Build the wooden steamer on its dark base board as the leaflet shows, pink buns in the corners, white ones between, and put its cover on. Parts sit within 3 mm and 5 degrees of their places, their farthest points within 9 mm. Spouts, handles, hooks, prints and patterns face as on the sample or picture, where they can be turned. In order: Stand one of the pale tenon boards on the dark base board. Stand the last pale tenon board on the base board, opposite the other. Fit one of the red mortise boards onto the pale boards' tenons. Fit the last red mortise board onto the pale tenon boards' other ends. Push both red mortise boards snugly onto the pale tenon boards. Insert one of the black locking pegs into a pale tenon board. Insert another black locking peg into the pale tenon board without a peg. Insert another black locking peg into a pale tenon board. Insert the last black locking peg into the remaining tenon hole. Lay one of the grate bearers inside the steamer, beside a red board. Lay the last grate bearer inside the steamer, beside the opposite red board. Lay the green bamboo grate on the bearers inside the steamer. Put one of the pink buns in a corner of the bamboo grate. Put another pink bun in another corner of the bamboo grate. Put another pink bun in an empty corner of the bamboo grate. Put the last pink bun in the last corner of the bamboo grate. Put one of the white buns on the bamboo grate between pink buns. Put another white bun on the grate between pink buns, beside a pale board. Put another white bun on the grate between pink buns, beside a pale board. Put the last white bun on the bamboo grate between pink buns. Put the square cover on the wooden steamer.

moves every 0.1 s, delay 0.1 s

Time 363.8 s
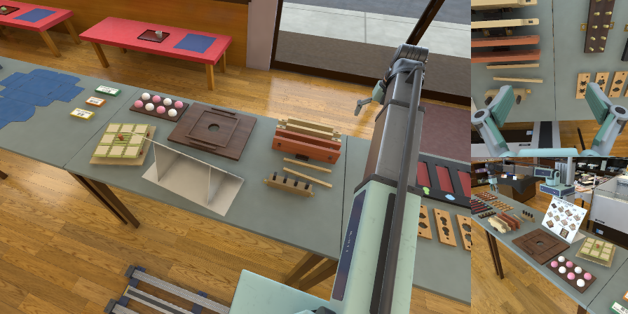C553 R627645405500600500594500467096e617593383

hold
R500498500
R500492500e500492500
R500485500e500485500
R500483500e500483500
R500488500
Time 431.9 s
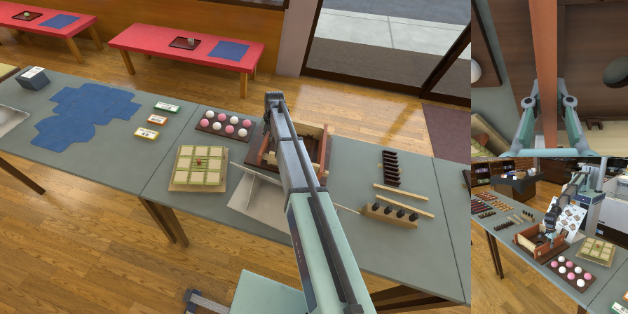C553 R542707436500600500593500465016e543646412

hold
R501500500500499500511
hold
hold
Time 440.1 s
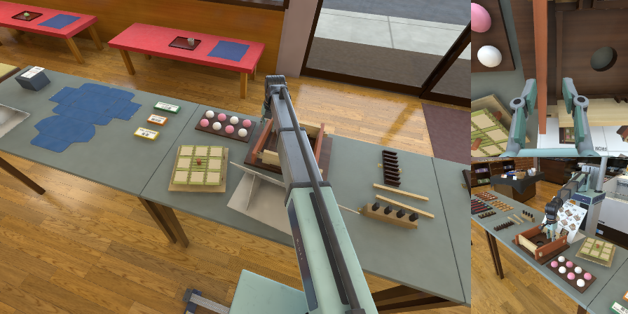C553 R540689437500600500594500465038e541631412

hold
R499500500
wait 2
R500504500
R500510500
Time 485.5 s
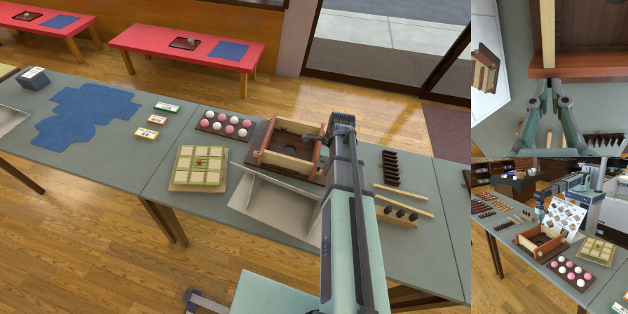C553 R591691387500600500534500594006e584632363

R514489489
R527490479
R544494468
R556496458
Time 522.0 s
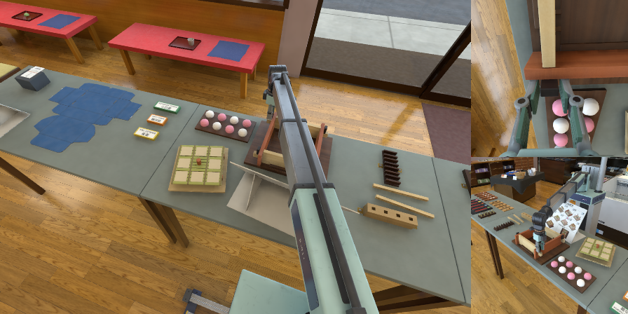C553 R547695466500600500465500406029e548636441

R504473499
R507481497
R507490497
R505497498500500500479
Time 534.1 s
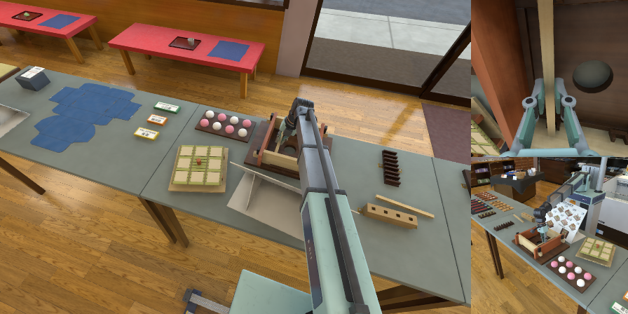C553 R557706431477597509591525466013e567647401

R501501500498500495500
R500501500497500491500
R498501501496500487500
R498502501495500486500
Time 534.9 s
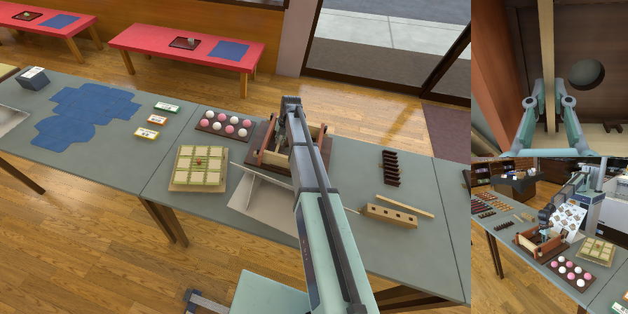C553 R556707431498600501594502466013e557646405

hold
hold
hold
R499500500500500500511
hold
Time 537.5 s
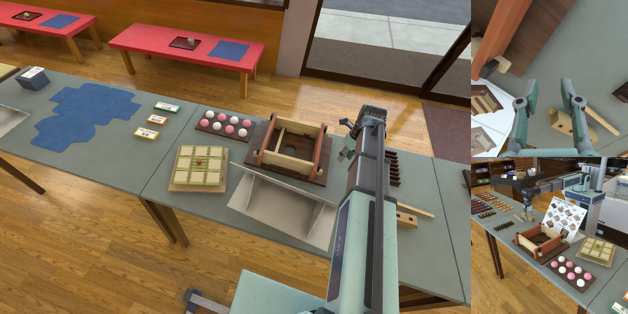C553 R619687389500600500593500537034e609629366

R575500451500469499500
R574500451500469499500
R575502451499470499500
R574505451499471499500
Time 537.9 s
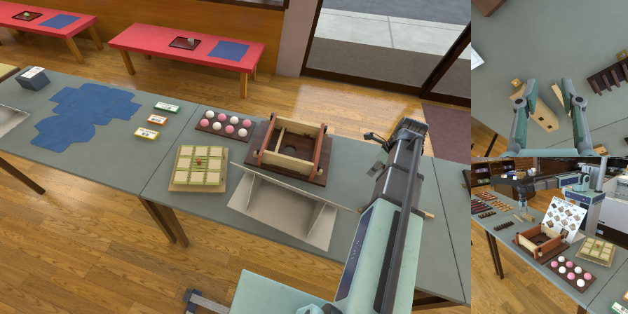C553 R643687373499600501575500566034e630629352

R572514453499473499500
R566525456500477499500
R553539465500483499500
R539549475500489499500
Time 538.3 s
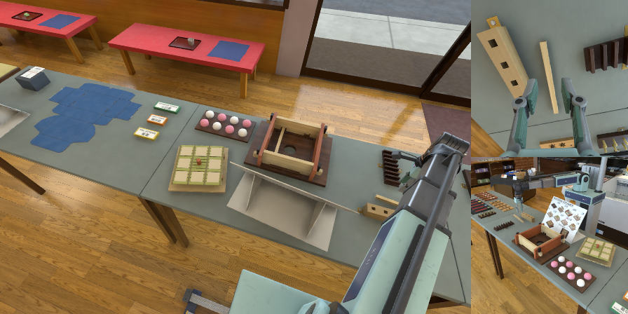C553 R667691357499600500552500586034e650632340

R523545485500494499500
R511536493
R504521497
hold
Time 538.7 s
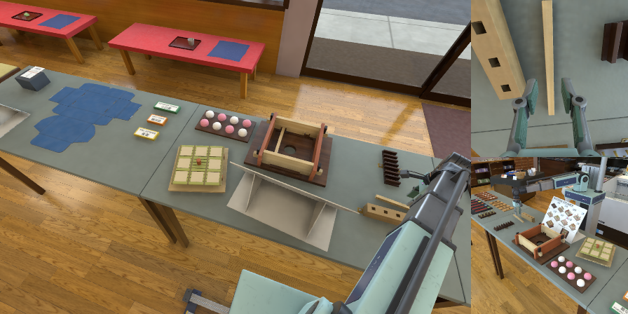C553 R677706350500600500543500590034e659646334

hold
hold
hold
R500505501
R500510501
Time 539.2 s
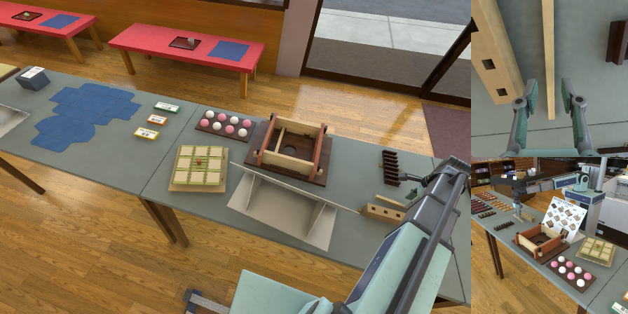C553 R677708350500600500543500590034e659647334

R501519501
R501523501
R501523500
R500518500
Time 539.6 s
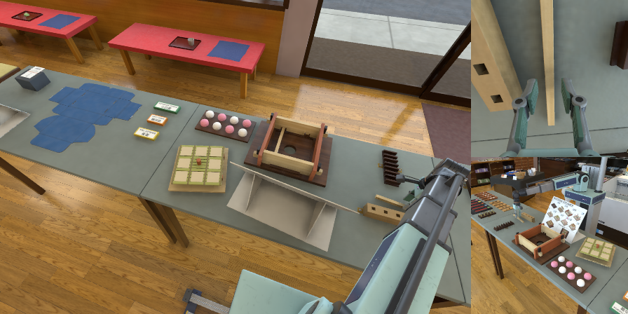C553 R677712351500600500543500590034e659651334

hold
R500504500
hold
R500501500500501500466
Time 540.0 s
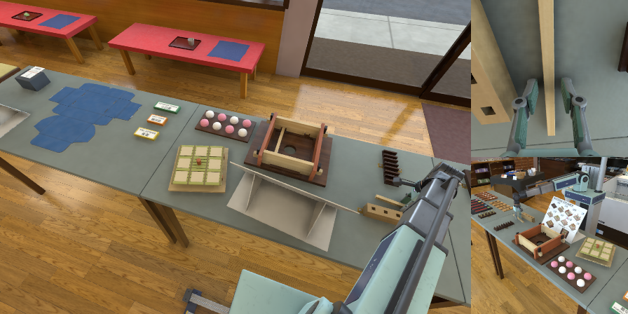C553 R677717351500600500543500590034e659655334

hold
hold
hold
hold
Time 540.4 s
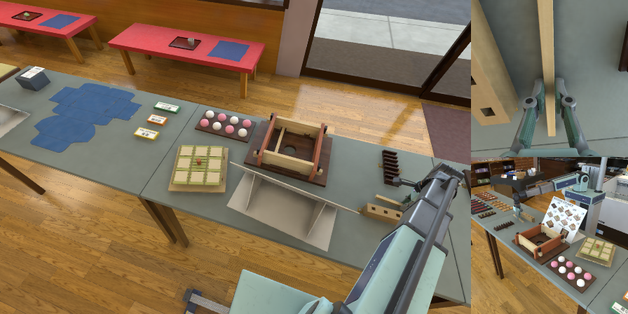C553 R677717351500600500544500590013e659655334

hold
R499495501
R496489503
R486484510500502500500
R473482520500505500500
R457480531500514500500
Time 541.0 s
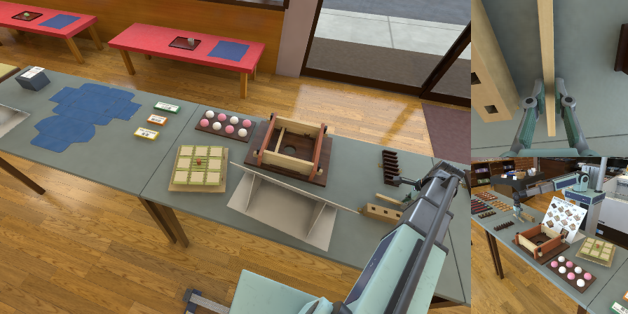C553 R676715352500600500544500590013e658653335

R445478541500523500500
R437478546500532501500
R434478549500537501500
R433478550500541501500
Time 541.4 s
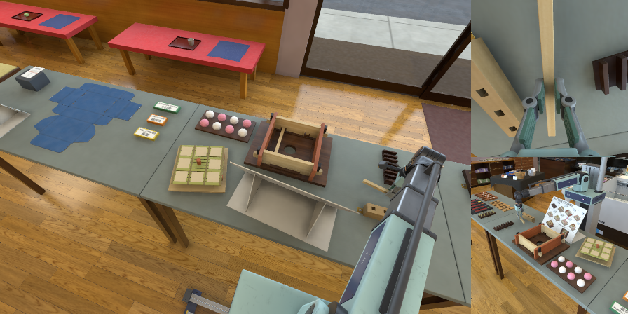C553 R658707366501600500566500575013e639645348

R432478550500542501500
R432478550500542500500
R432479550500542500500
R432479550501541501500
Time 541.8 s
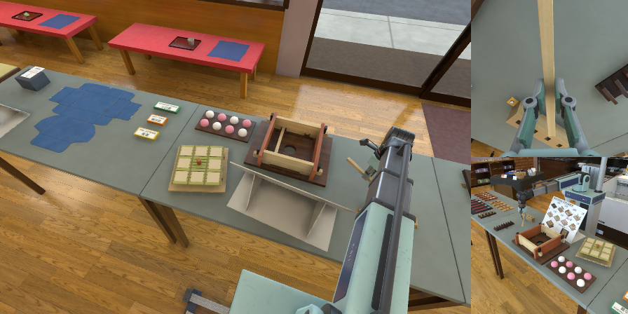C553 R639701380500600500590500543013e626641359

R432479550501539501500
R432478550501531501500
R432479550500522501500
R432480550500512501500
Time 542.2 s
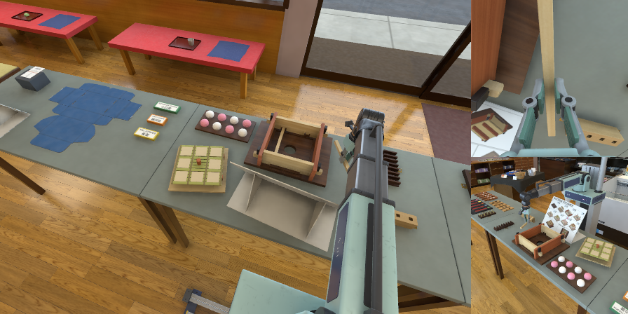C553 R614693398500600500600500498013e602633377

R433482550
R437488547
R444495542
R459504530
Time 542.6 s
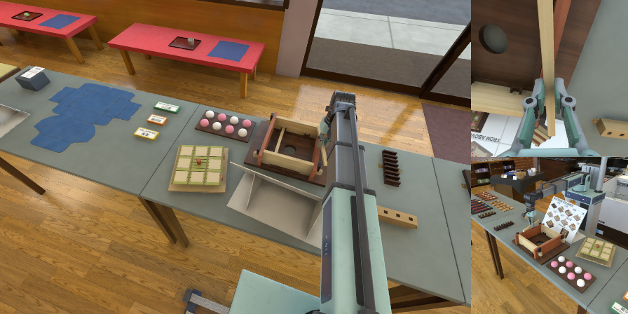C553 R595688413500600500600500491013e589630389

R474510518
R488510509
hold
hold
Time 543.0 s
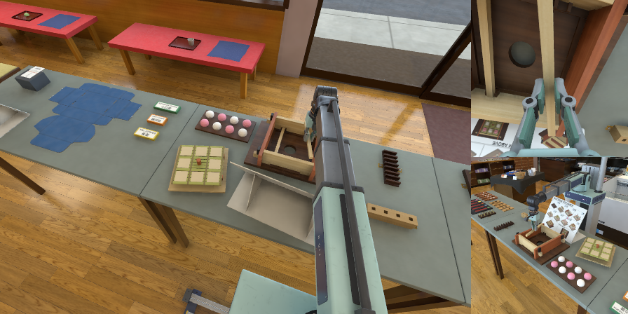C553 R585690420499600500600501491013e580631396

hold
hold
R500505499
R501510499500501499500
R501514499500504496500
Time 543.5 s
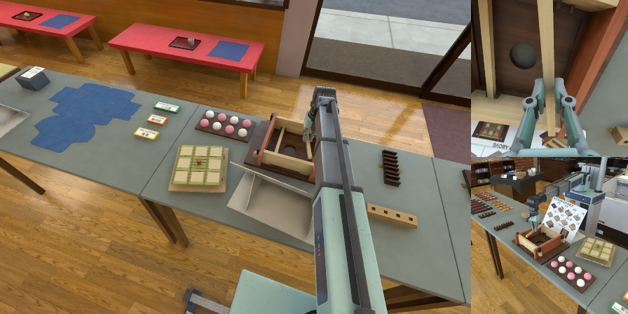C553 R584691421499600500600501491013e580633396

R500516500499507494500
R499515500499509491500
R499514500498510490500
R499513501498511489500
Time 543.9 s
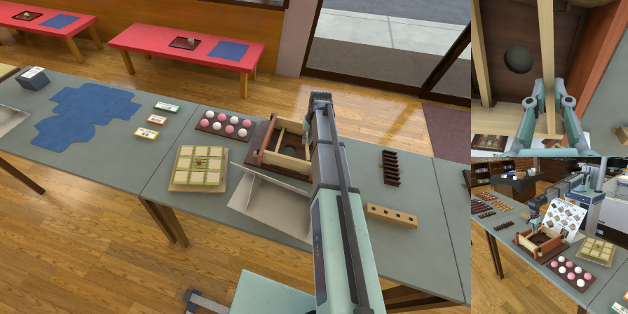C553 R584695421505600499599495485013e577636397

R499512501498511489500
R499513501497512489500
R500513500497511490500
R500514500498509492500
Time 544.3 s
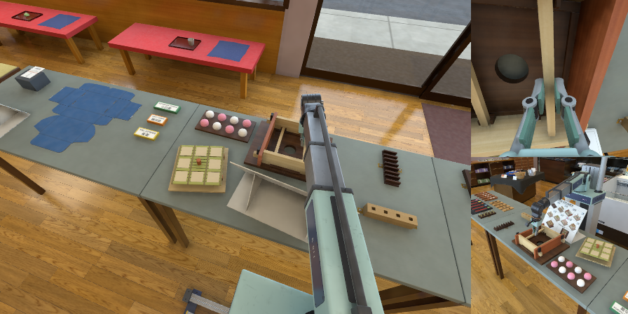C553 R584700421516599495595483473013e571641399

R499514500
R500512500
R500509500
R500506500
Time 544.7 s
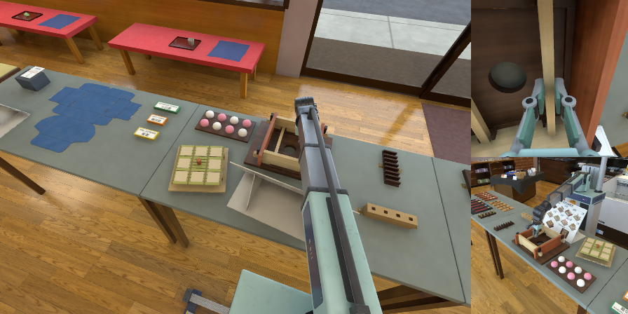C553 R584704421523597492591476466013e568646401

R499505500
R498503501
R498502501500501502500
R499500501501501505500
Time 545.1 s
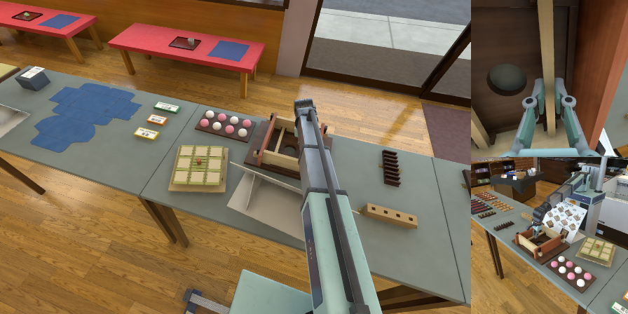C553 R584706421523597492591476466013e568647401

R500500500503500509500
R501501500505500512500
R502502499506500514500
R502503499505500514500
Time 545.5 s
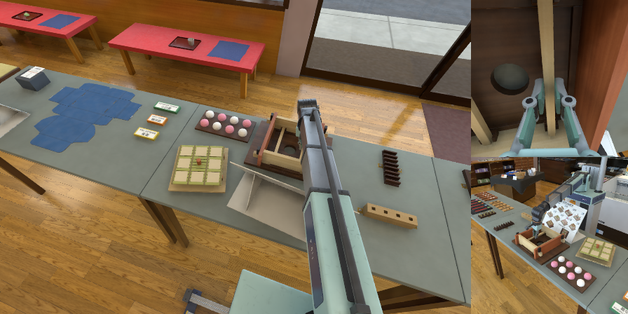C553 R583706421515599494592484465013e572646400

R502504499504500512500
R502505499503500508500
R501505499
R501504500
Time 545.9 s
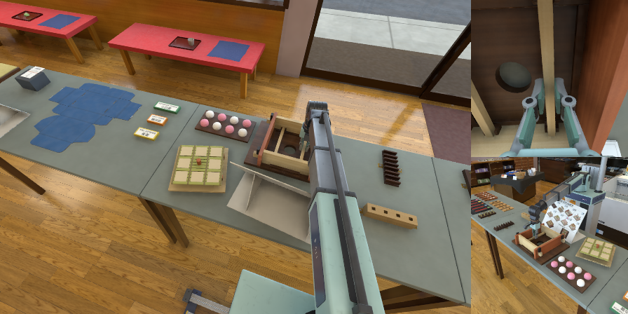C553 R584707421501600499594499465013e579647397

hold
hold
hold
R500500500500499500511
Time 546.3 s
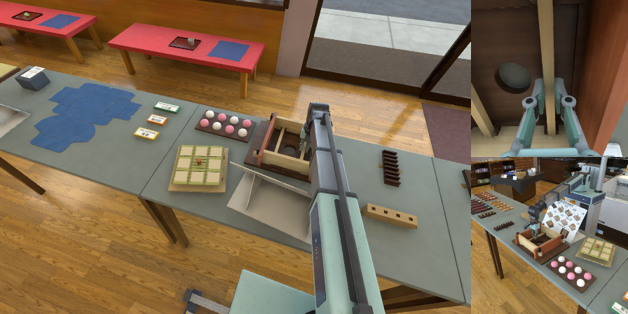C553 R584708421500600500594500465013e580647397

hold
hold
R500500500500500500500
hold
hold
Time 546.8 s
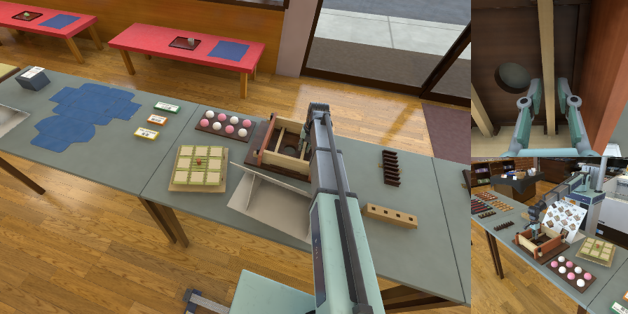C553 R584708421500600500594500465024e580647397

R500497500
R500490500
R499477499
R498461499
R486453497
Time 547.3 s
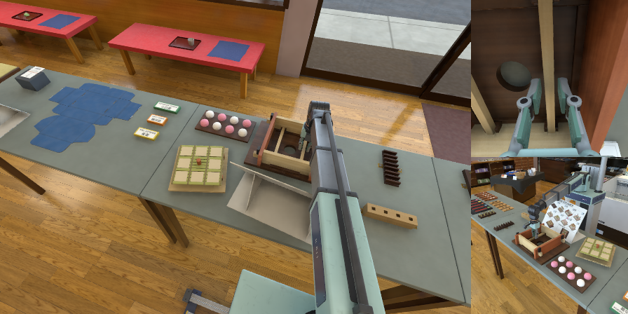C553 R584704421500600500594500465024e580642396

R468454494500499500500
R447463491500498500500
R430475488500496500500
R419486485500494500500
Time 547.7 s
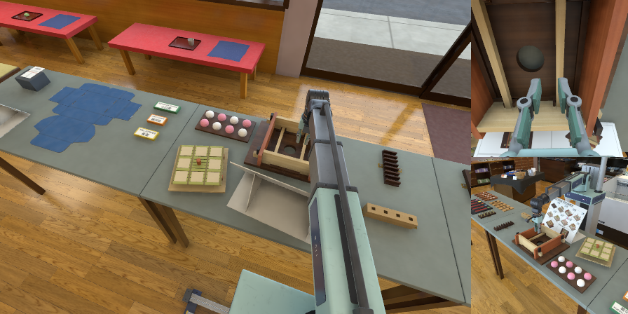C553 R576691419500600500594500466024e572633395

R414494484500493500500
R413498484500493500500
R413499484500493500500
R412500484500492501514
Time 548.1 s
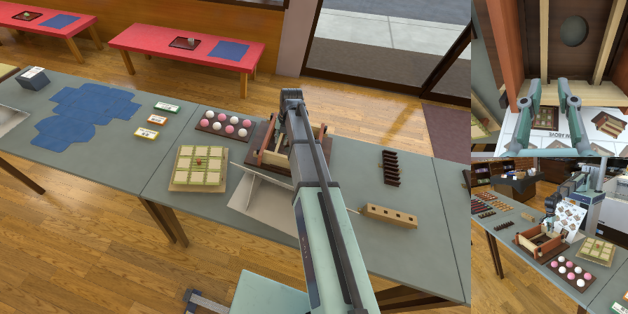C553 R549688415501600500596500473024e549629390

R412500484500492501500
R412500484500492501500
R413500485500493501500
R413500484500492501500
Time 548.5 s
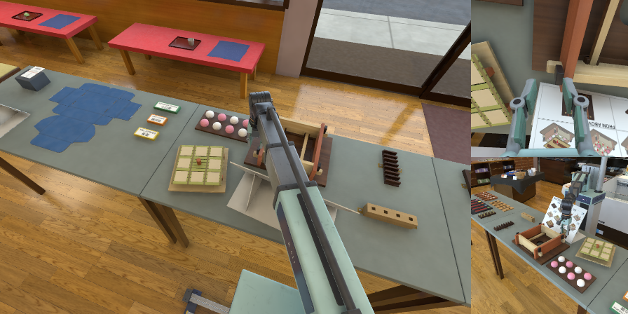C553 R521688410500600500598500481038e525629385

R413500484500492500500
R412501484499493500500
R412502484499493500500
R416506485500494501500
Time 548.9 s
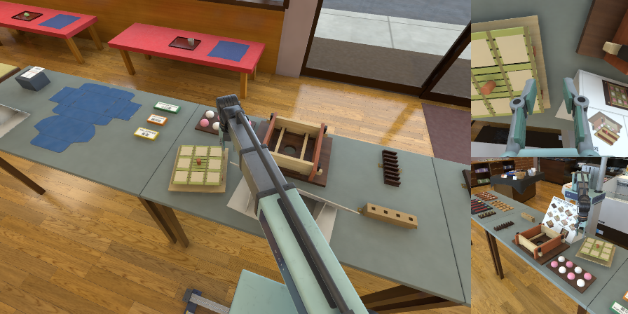C553 R492688405501600500599499490038e500629381

R424511486
R439516489500497501500
R459518493
R478516496
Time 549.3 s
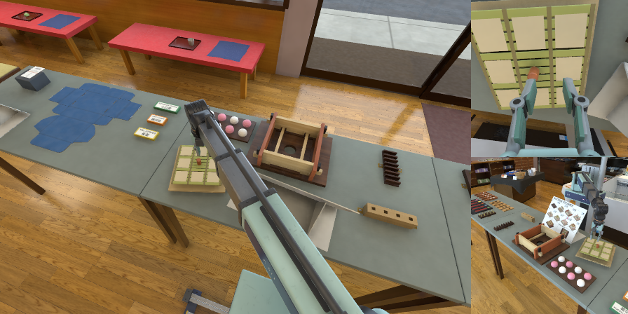C553 R465691400501600500600499495038e475633378

R491510498
hold
R499501500
hold
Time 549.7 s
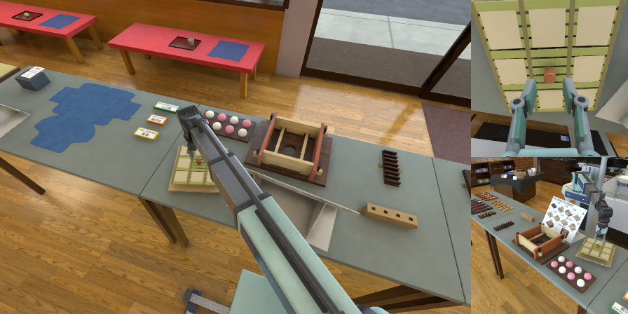C553 R461694400500600500600500496038e473635378

hold
R501505501
R501511501
R501521501
R501527500
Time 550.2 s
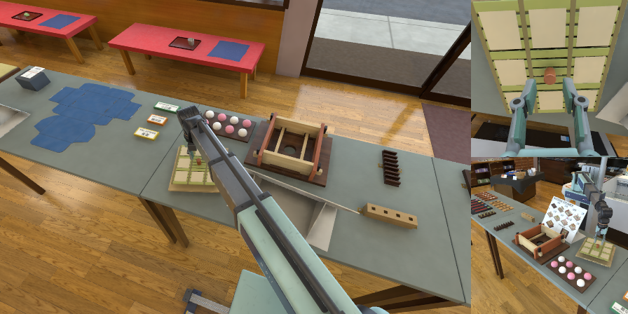C553 R461696400500600500600500496038e473637378

R500527500
R500521500
hold
hold
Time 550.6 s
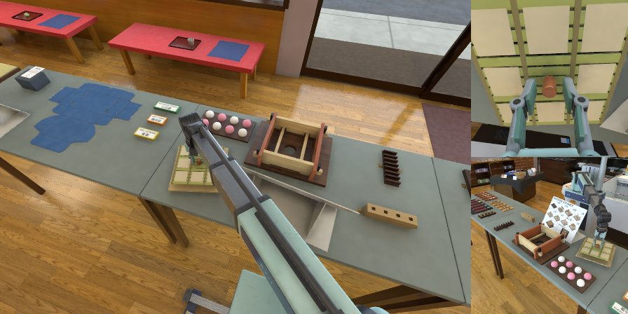C553 R462704400500600500600500496038e473644378

hold
R500500500500500500462
hold
hold
